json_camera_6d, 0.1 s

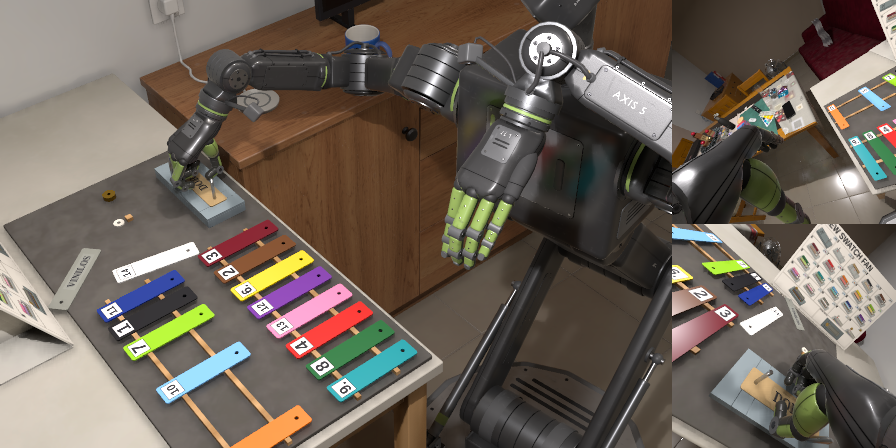R -253 -74 1735, 5 74 67, -78 45 -43, 13, tips 17 27 107, 18 66 108, 6 44 74, -10 40 66, -22 39 59. L 177 2 1135, 6 75 65, 67 -52 53, 96, tips 15 12 123, 21 -106 124, 4 -106 125, -13 -107 122, -28 -104 102. Base. Camera 1945, -6 -75 -65
{"right": {"position": [-0.253, -0.074, 1.735], "rotation": [0.620, 0.505, -0.601, -0.783, 0.447, -0.432], "gripper": 0.013, "thumb": [0.017, 0.027, 0.107], "index": [0.018, 0.066, 0.108], "middle": [0.006, 0.044, 0.074], "ring": [-0.010, 0.040, 0.066], "little": [-0.022, 0.039, 0.059]}, "left": {"position": [0.177, 0.002, 1.135], "rotation": [-0.739, -0.406, 0.537, 0.671, -0.515, 0.534], "gripper": 0.096, "thumb": [0.015, 0.012, 0.123], "index": [0.021, -0.106, 0.124], "middle": [0.004, -0.106, 0.125], "ring": [-0.013, -0.107, 0.122], "little": [-0.028, -0.104, 0.102]}, "base": [0.000, 0.000, 0.000]}

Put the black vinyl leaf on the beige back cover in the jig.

{"right": {"position": [-0.259, -0.066, 1.717], "rotation": [0.706, 0.438, -0.557, -0.706, 0.504, -0.497], "gripper": 0.007, "thumb": [0.018, 0.030, 0.107], "index": [0.018, 0.059, 0.108], "middle": [0.006, 0.044, 0.075], "ring": [-0.010, 0.040, 0.066], "little": [-0.021, 0.039, 0.059]}, "left": {"position": [0.176, 0.002, 1.135], "rotation": [-0.739, -0.407, 0.536, 0.671, -0.515, 0.534], "gripper": 0.096, "thumb": [0.015, 0.012, 0.123], "index": [0.021, -0.106, 0.124], "middle": [0.004, -0.106, 0.125], "ring": [-0.013, -0.107, 0.122], "little": [-0.028, -0.104, 0.102]}, "base": [0.000, 0.000, 0.000]}
